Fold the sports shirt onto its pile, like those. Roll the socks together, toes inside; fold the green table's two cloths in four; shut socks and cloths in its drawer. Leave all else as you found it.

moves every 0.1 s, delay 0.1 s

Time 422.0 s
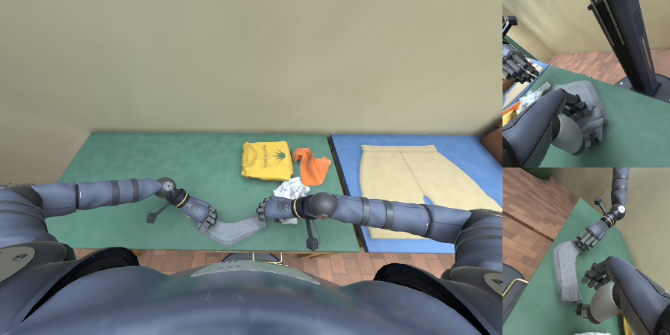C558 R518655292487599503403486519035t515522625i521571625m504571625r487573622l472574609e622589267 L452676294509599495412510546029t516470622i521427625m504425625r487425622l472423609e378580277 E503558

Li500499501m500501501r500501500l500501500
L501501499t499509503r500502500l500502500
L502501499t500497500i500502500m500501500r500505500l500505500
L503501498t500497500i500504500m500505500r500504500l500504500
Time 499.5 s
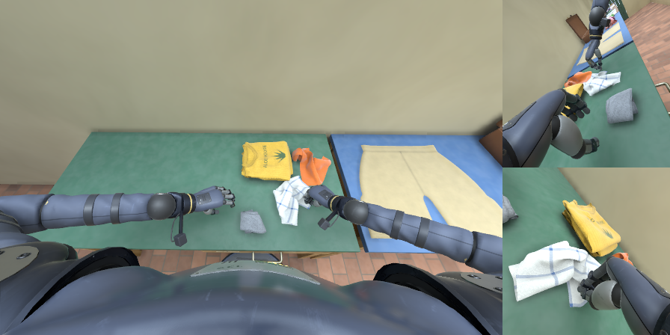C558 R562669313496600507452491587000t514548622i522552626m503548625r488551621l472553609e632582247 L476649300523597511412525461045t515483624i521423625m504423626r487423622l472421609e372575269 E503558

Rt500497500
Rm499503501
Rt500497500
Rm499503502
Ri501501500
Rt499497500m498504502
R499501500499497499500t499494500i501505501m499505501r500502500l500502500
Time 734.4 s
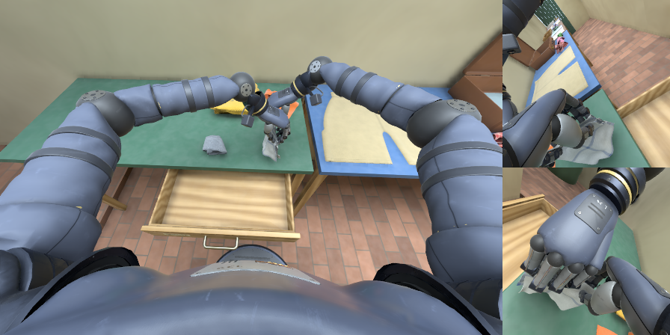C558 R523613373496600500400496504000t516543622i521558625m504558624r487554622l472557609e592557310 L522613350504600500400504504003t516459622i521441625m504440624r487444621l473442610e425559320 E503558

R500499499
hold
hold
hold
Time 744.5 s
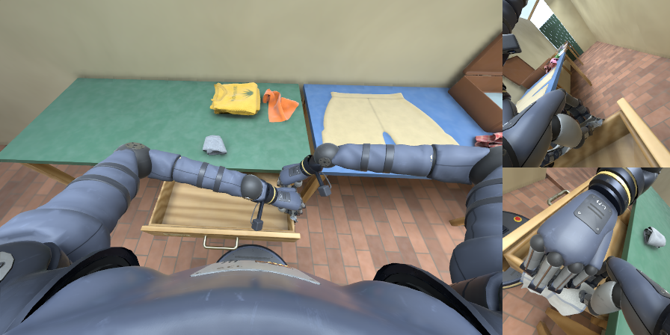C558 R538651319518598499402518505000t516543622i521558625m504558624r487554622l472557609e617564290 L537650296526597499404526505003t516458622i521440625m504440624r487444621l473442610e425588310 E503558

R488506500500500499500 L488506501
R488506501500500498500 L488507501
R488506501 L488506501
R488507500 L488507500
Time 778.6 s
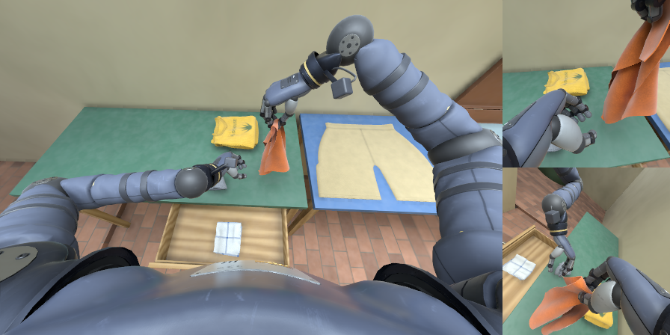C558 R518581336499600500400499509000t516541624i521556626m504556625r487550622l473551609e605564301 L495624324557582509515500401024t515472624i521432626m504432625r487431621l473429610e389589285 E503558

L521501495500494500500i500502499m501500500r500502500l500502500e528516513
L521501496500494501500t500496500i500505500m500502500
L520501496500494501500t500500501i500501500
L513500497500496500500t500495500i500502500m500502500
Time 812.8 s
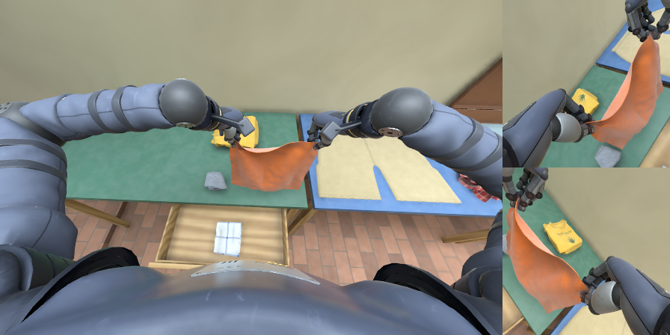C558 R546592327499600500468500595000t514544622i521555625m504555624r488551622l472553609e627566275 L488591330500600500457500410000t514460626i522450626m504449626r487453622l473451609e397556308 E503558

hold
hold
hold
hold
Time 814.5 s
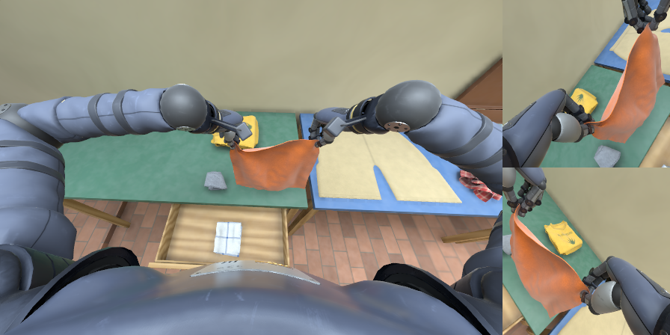C558 R547589327499600500466500594000t514544622i521555625m504555624r488551622l472553609e628565275 L488594330500600500456500410000t514460626i522450626m504449626r487453622l473451609e396556307 E503558

R501496500500499500500 L499504500500501500500
hold
R500500500 L500500500
hold
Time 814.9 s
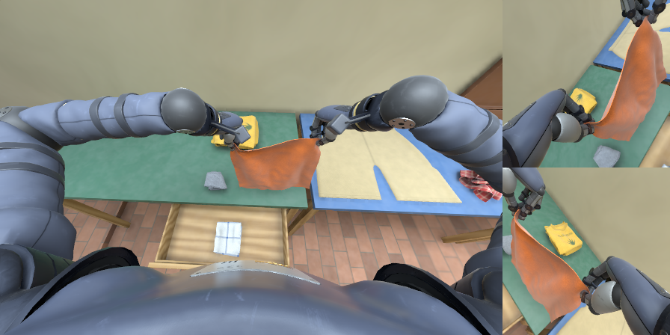C558 R547587327499600500465500594000t514544622i521555625m504555624r488551622l472553609e628564275 L488596330500600500455500411000t514460626i522450626m504449626r487453622l473451609e395557306 E503558

hold
B496500500
B484500500
B468500500
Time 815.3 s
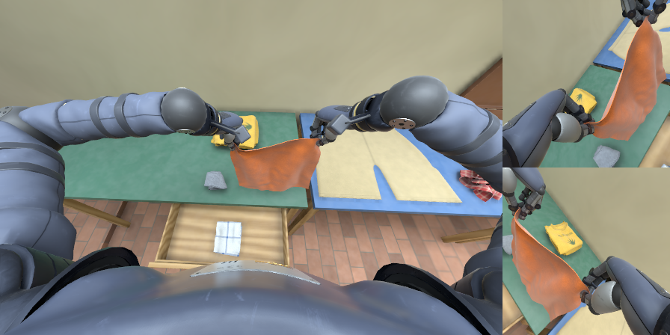C558 R547588326499600500465500594000t514544622i521555625m504555624r488551622l472553609e628564275 L488596330500600500455500411000t514460626i522450626m504449626r487453622l473451609e395557306 E503558

B455500500
B450500500
B452500500
B460500500
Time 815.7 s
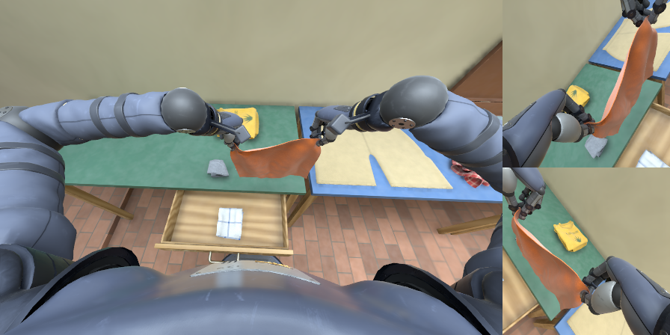C558 R547587327499600500465499594000t514544622i521555625m504555624r488551622l472553609e628564279 L488595330500600500455500411000t514460626i522450626m504449626r487453622l473451609e396557310 E503558

B475500500
hold
hold
hold
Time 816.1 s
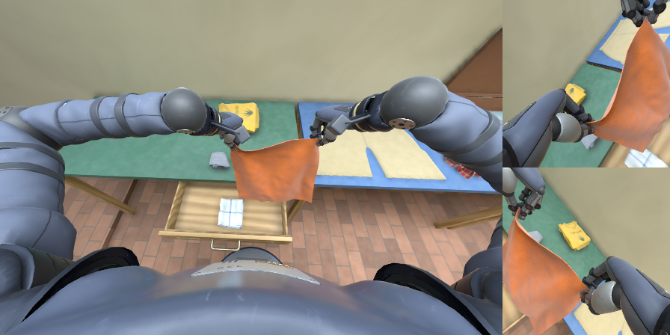C558 R547587327499600501465499594000t514544622i521555625m504555624r488551622l472553609e628564276 L488595330500600501455501411000t514460626i522450626m504449626r487453622l473451609e396557307 E503558

hold
hold
hold
hold
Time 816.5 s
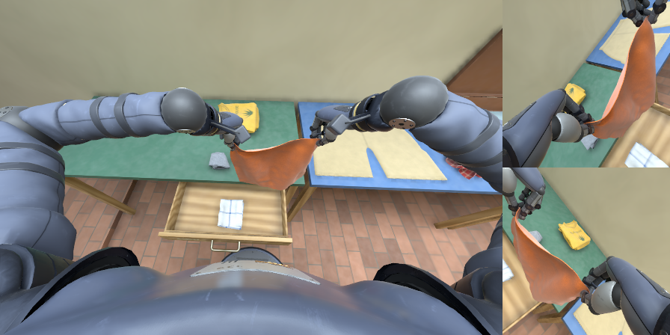C558 R547587327499600500465499594000t514544622i521555625m504555624r488551622l472553609e628564276 L488595330500600500455500411000t514460626i522450626m504449626r487453622l473451609e396557307 E503558

hold
hold
hold
hold
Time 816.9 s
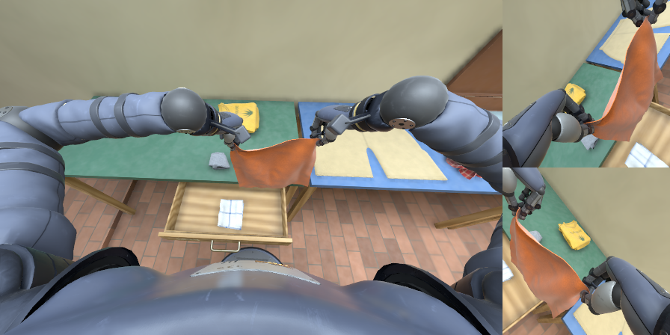C558 R547588327499600500465500594000t514544622i521555625m504555624r488551622l472553609e628564275 L488596330500600500455500411000t514460626i522450626m504449626r487453622l473451609e396557306 E503558

hold
hold
hold
hold
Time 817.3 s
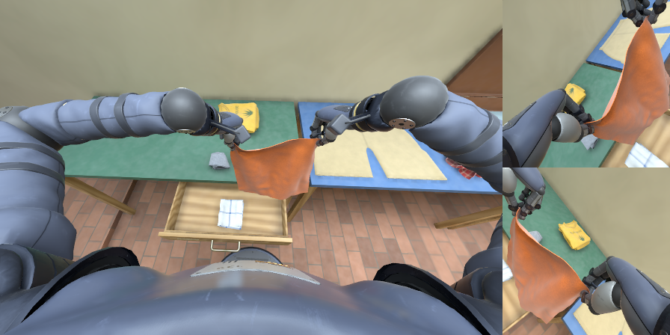C558 R547587327499600500465500594000t514544622i521555625m504555624r488551622l472553609e628564275 L488596330500600500455500411000t514460626i522450626m504449626r487453622l473451609e396557306 E503558

hold
hold
hold
hold
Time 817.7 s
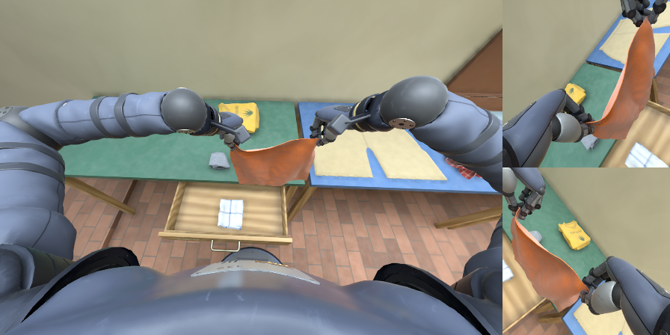C558 R547587327499600500465500594000t514544622i521555625m504555624r488551622l472553609e628564275 L488596330500600500455500411000t514460626i522450626m504449626r487453622l473451609e396557306 E503558

hold
hold
hold
hold
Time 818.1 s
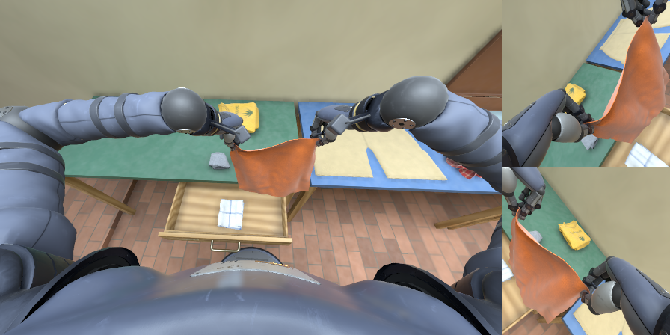C558 R547587327499600500465500594000t514544622i521555625m504555624r488551622l472553609e628564275 L488596330500600500455500411000t514460626i522450626m504449626r487453622l473451609e396557306 E503558

hold
hold
hold
hold
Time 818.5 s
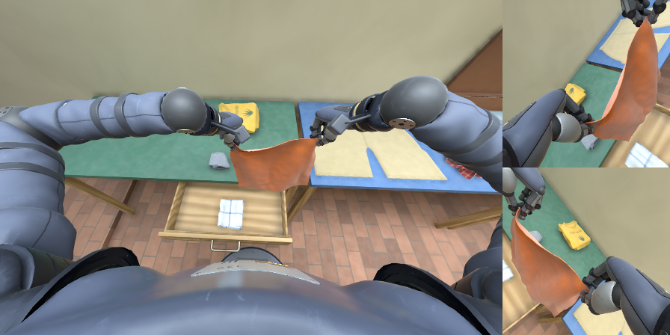C558 R547587327499600500465500594000t514544622i521555625m504555624r488551622l472553609e628564275 L488596330500600500455500411000t514460626i522450626m504449626r487453622l473451609e396557306 E503558

hold
hold
R500503500 L500503500
R500509500e500509500 L500509500e500509500
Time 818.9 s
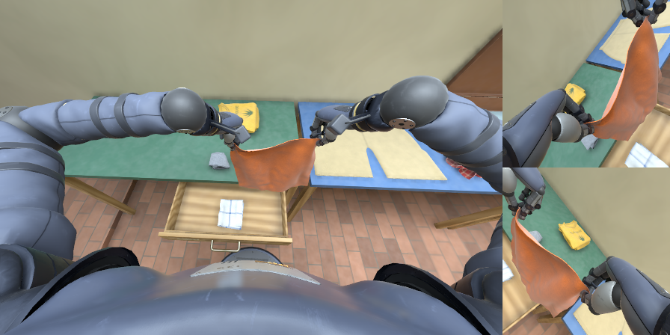C558 R547588327499600500465500594000t514544622i521555625m504555624r488551622l472553609e628564275 L488596330500600500455500411000t514460626i522450626m504449626r487453622l473451609e396557306 E503558

R500516500e500517500 L500516500e500517500
R500522500e500521500 L500522500e500522500
R500526500e500523499 L500526500e500524499
R500525500e500523499 L500525500e500523499
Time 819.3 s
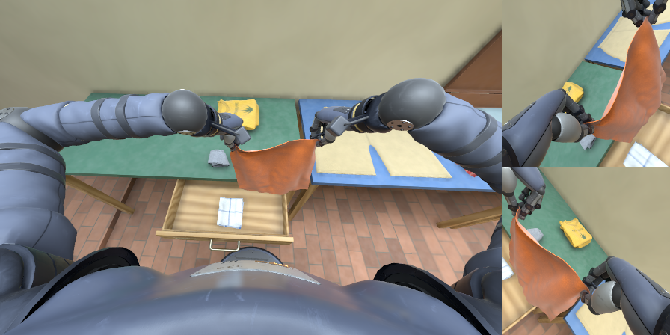C558 R547589327500600500465500594000t514544622i521555625m504555624r488551622l472553609e628563275 L488597330500600500455500411000t514460626i522450626m504449626r487453622l473451609e396557306 E503558

R500521500e500521500 L500521500e500521500
R500519499e500520501 L500519500e500520500
R500522499e500522500 L500522499e500522500
R500522500e500522500 L500522500e500522500
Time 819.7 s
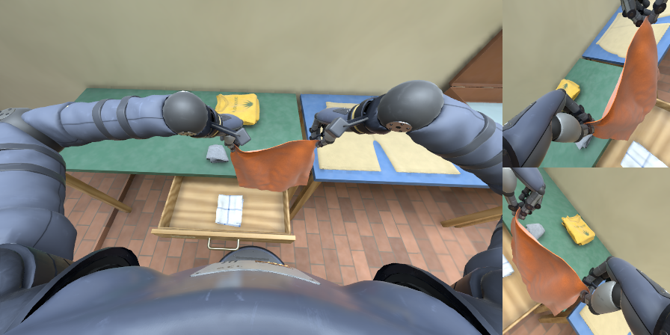C558 R547589327499600500465500594000t514544622i521555625m504555624r488551622l472553609e628563275 L488597330500600500455500411000t514460626i522450626m504449626r487453622l473451609e396557306 E503558

R500522500e500522500 L500522500e500522500
R500521500e500522500 L500521500e500522500
R500520500e500521501 L500521500e500521500
R499516500e499520502 L500517500e500519501
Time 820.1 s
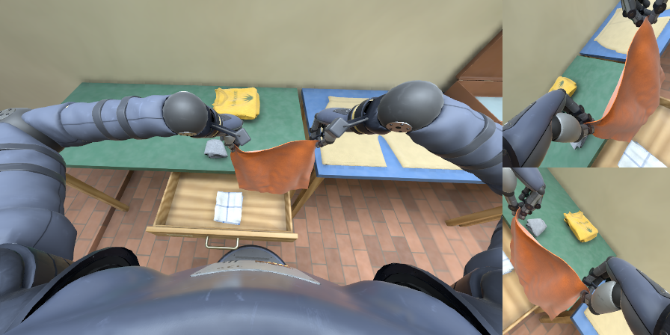C558 R547589327499600500465500594000t514544622i521555625m504555624r488551622l472553609e628563275 L488597330500600500455500411000t514460626i522450626m504449626r487453622l473451609e395557306 E503558

R499510500e499514502 L500510500e500513501
hold
hold
hold
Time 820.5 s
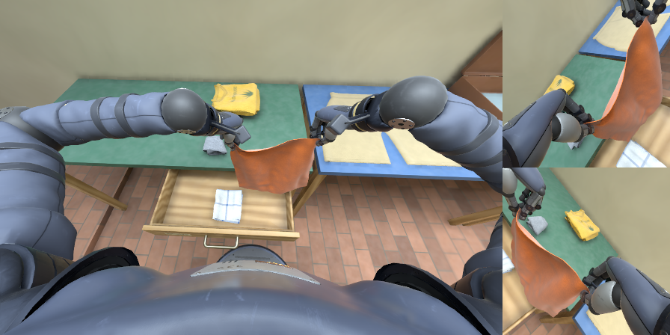C558 R547588327499600500465500594000t514544622i521555625m504555624r488551622l472553609e628564275 L488596330500600500455500411000t514460626i522450626m504449626r487453622l473451609e396558306 E503558

hold
hold
L499500501
R498501505 L497500505
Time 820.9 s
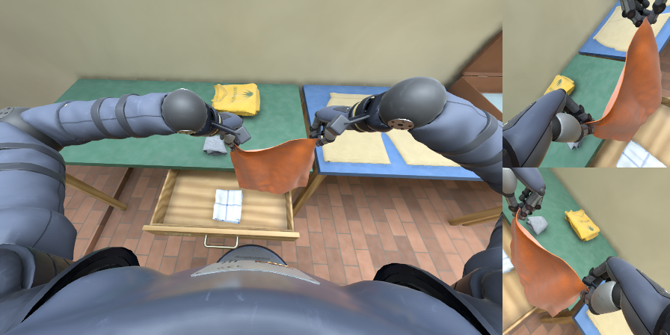C558 R547588327499600500465500594000t514544622i521555625m504555624r488551622l472553609e628564275 L488596330500600500455500411000t514460626i522450626m504449626r487453622l473451609e396558306 E503558

R495501510500499500500 L495501510
R493501513 L493502512500501500500
R493501513500499499500 L493502513
R494501513500499499500 L493501513
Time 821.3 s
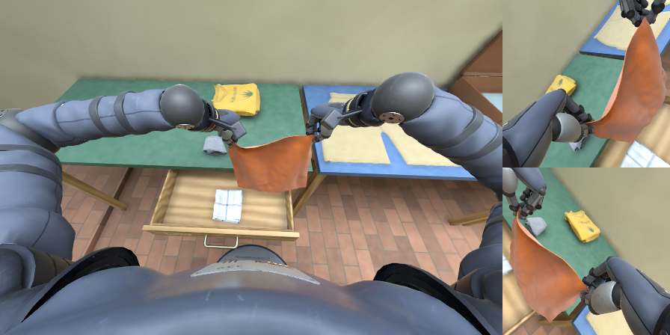C558 R545588331500600500464500593000t514544622i521555625m504555624r488551622l472553609e626565278 L486597334500600500454500411000t514460626i522450626m504449626r487453622l473451609e394558305 E503558

R495501513 L494501512500501500500
R497502513500499500500 L497501513
R499503515 L499502514
R500503516 L500502515
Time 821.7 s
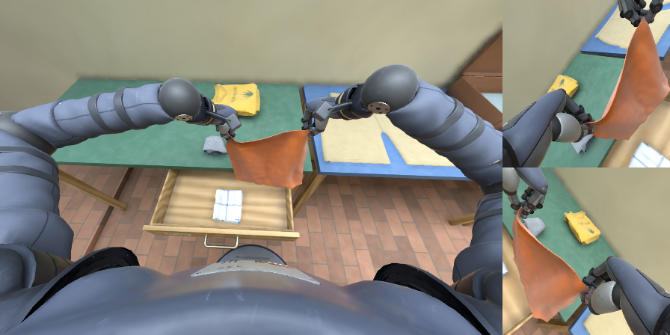C558 R543589337500600500463500593000t514544622i521555625m504555624r488551622l472553609e623566283 L484597340500600500453500412000t514460626i522450626m504449626r487453622l473451609e393558304 E503558

R500503516 L500502515
R500503516 L500502515
R500502516 L500502515
R501502516 L500502515
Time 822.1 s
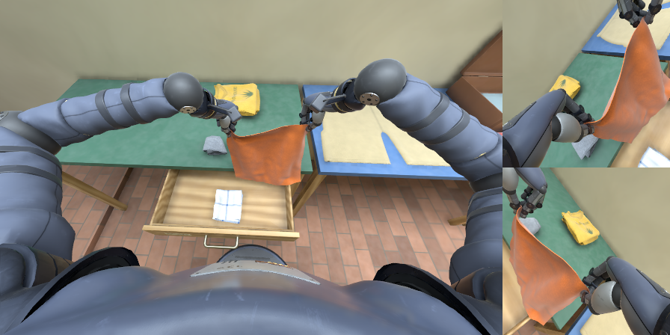C558 R543590344500600500462501593000t514544622i521555625m504555624r488551622l472553609e620567285 L484598346500600500453500412000t514460626i522450626m504449626r487453622l473451609e394559304 E503558

R501503516 L500502515
R500503516 L500502515
R500502515 L500501514
R500501510 L500501509
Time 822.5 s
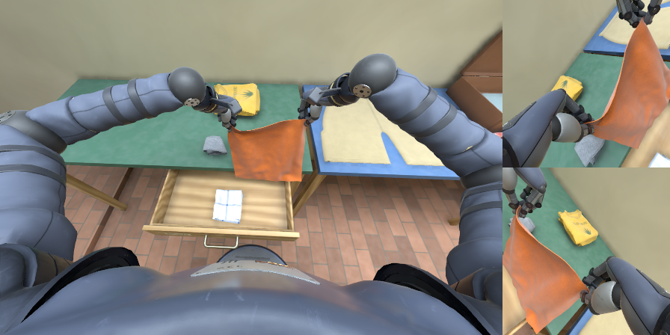C558 R543591351500600500462500593000t514544622i521555625m504555624r488551622l472553609e618568288 L484599353500600500453500412000t514460626i522450626m504449626r487453622l473451609e395559305 E503558

hold
hold
R500500499
hold
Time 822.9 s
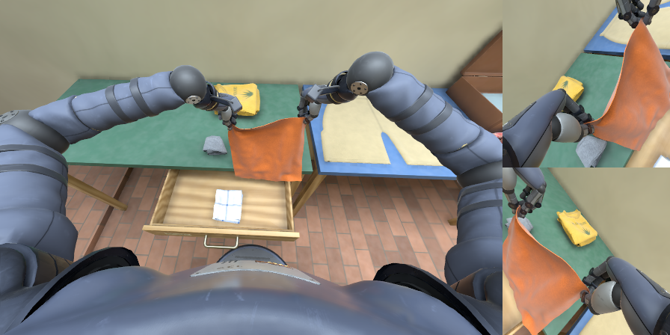C558 R543592352500600500462500593000t514544622i521555625m504555624r488551622l472553609e617568289 L484599354500600500453500412000t514460626i522450626m504449626r487453622l473451609e396559306 E503558

hold
hold
R501503505 L500502505
R501505511 L500504510499500500500
R501507515499500500500 L501506513
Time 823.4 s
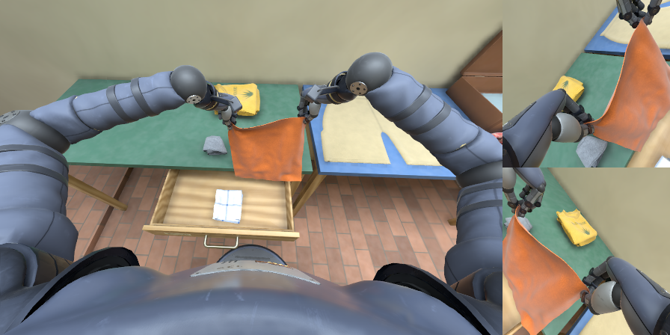C558 R544593354500600500463500593000t514544622i521555625m504555624r488551622l472553609e617569289 L484600356500600500453500412000t514460626i522450626m504449626r487453622l473451609e396560306 E503558

R501507515 L502506513e505499504
R501507514499500500500 L502506512499500501500
R501507513 L501504512
R502506514500500499500 L501505512
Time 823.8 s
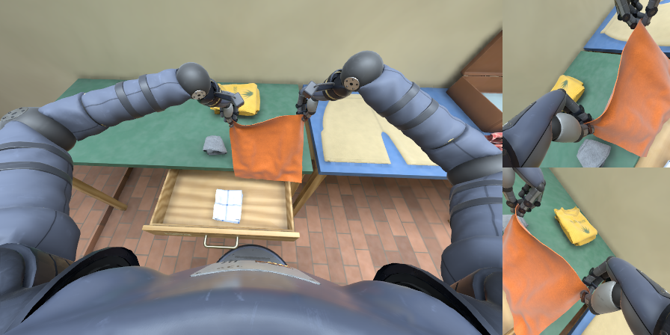C558 R544595360500600498462502593000t514544622i521555625m504555624r488551622l472553609e615570291 L484602361499600498453498412000t514460626i522450626m504449626r487453622l473451609e398559308 E503558

R502507514499500499500 L501506512
R501507514 L501506512499500500500
R501507514 L501505513
R501507514 L501505512
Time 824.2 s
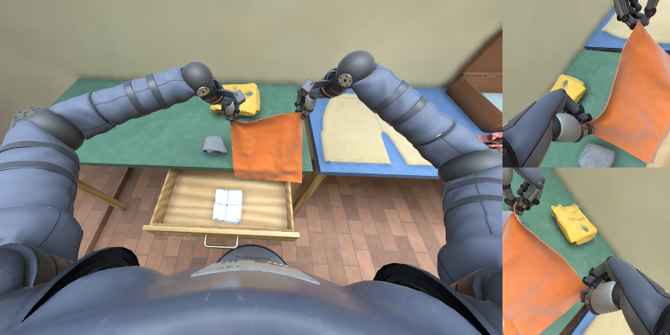C558 R545598366501600497462503593000t514544622i521555625m504555624r488551622l472553609e612570293 L485604366499600497453497412000t514460626i522450626m504449626r487453622l473451609e401560309 E503558

R502507514500500500500e494499506 L501505512500500501500
R502507514499500499500e494496507 L501505512
R501506514e492500507 L501505512499499500500
R501506514e492502506 L501505512499500500500
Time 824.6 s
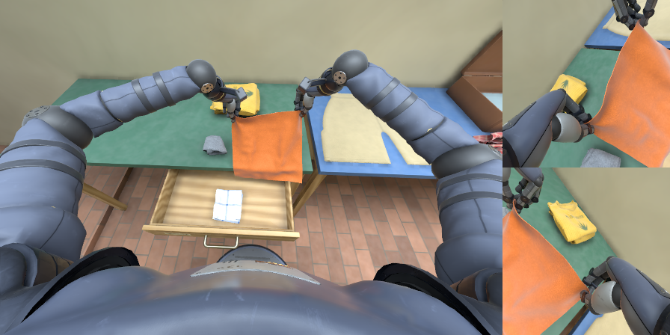C558 R545601372502600496462505592000t514544622i521555625m504555624r488551622l472553609e609570296 L485606372498600496453496412000t514460626i522450626m504449626r487453622l473451609e404561311 E503558

R501507514499500500500e492501506 L501506513
R501508514 L501506513500500501500
R501509514 L501507512
R501509514 L501507512499500500500
